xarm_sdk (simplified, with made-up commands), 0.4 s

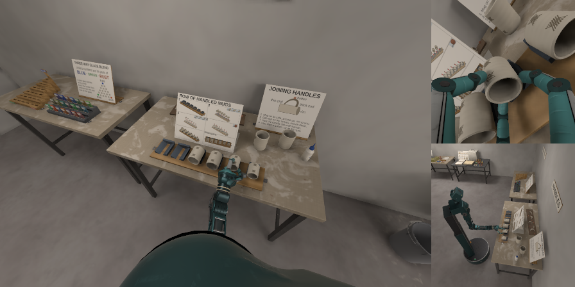R 520 -235 71, 74 -56 -38, -38 11 -92, 57, tips 0 -38 152, 32 18 152, -31 18 152. Base. Head -16 48. Camera 106 -22 766, 64 -18 -74, -27 -96 0
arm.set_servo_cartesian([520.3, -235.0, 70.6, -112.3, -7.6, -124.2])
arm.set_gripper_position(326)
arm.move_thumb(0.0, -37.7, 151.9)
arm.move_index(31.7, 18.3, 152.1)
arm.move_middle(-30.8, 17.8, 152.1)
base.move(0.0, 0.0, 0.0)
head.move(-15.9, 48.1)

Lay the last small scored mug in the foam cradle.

arm.set_servo_cartesian([522.8, -236.0, 61.2, -114.7, -15.1, -122.9])
arm.set_gripper_position(240)
arm.move_thumb(0.0, -25.5, 148.4)
arm.move_index(18.7, 6.3, 147.1)
arm.move_middle(-16.8, 8.8, 147.1)
head.move(-15.7, 48.1)
